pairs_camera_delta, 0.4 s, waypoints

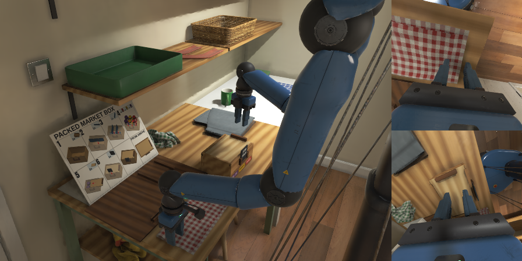R 197 -39 1335, -1 88 48, 69 35 -64, 30. L -66 343 1003, 2 86 51, -52 44 -73, 36. Base. Camera 815, 0 -88 -48

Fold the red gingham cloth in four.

R: position x=+0 y=+0 z=+0 | L: position x=+0 y=+16 z=+8 rotation rx=+0.0 ry=-0.1 rz=+0.1 | base forward=+0 left=+0 turn_left=+0.0
